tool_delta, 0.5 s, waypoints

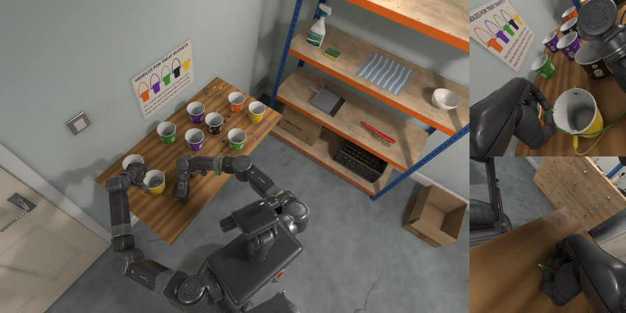R -172 1345 549, 5 100 -1, -26 0 -97, 0, tips 18 35 106, 19 55 108, 7 44 66, -9 41 59, -21 41 53. L -366 1188 594, 4 98 17, -22 18 -96, 0, tips 18 -35 106, 19 -54 108, 7 -45 63, -10 -43 56, -22 -42 51. Base. Camera 2143, 6 85 52, 100 -7 0

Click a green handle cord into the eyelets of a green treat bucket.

R502500469t501514492i502486491m500501498r499501498l500501498 L500499492500500499500t501488494i504515488m500500500r500500500l501501501 B500500500
